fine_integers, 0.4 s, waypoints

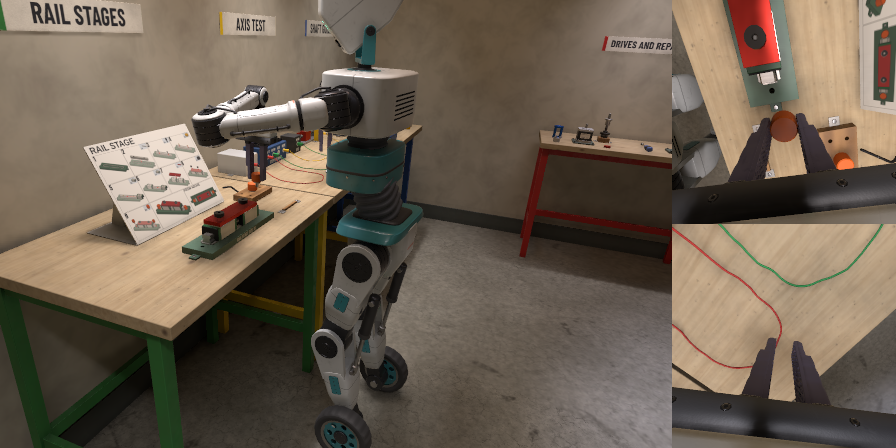R 404 -415 122, 0 0 -100, -77 -64 0, 22. L 380 114 134, 1 0 -100, 100 6 1, 34. Base. Camera -499 1332 588, 40 -83 -38, -89 -45 5
40443,-41450,12223,-28406,13398,44,2247,38003,11358,13353,21489,22818,80,3446,0,0,0

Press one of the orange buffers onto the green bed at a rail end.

40429,-41442,12240,-28376,13410,-9,2247,35926,14409,11410,21080,23287,-9,2465,-2,0,-6
